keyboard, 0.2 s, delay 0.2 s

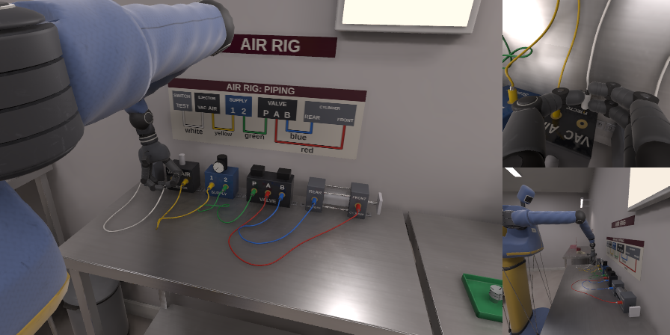R -301 590 1069, 23 97 -4, -96 23 15, 4, tips 0 -14 158, 15 12 160, -15 14 160. Base. Camera 636, 1 43 90, 100 -1 0

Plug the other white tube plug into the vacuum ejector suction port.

> x4
